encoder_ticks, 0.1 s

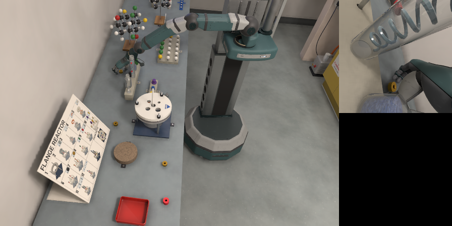R joints 92 81 46 10 -34, 27 -777 16, -34 -16 -93, 41 -91 1, 38, tips 15 20 124, 21 73 125, 4 74 125. Torso joints 700. Base. Camera 1437 -605 1173, -66 8 -74, 7 100 5
3095,2972,2571,2163,1665,38,15,20,124,21,73,125,4,74,125,700,0,0,2048

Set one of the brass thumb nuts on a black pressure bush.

3095,2976,2566,2167,1665,37,15,23,124,21,71,126,4,71,125,700,0,0,2048
